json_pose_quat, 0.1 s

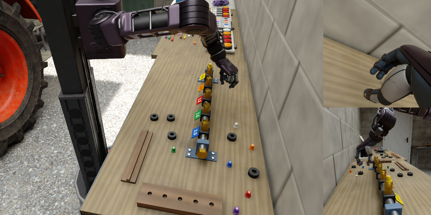R 544 -144 965, -1 1 -100, 77 -64 -1, 25, tips 13 21 105, 20 58 106, 5 58 105, -8 34 55, -18 33 50. Base. Camera 189 -998 1495, 7 80 -60, 100 -9 0
{"arm": {"position": [0.544, -0.144, 0.965], "rotation": [0.005, -0.905, -0.425, 0.001], "gripper": 0.025, "thumb": [0.013, 0.021, 0.105], "index": [0.020, 0.058, 0.106], "middle": [0.005, 0.058, 0.105], "ring": [-0.008, 0.034, 0.055], "little": [-0.018, 0.033, 0.050]}, "base": [0.000, 0.000, 0.000]}

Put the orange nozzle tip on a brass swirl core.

{"arm": {"position": [0.552, -0.200, 0.953], "rotation": [0.001, -0.927, -0.374, 0.001], "index": [0.020, 0.057, 0.106]}}
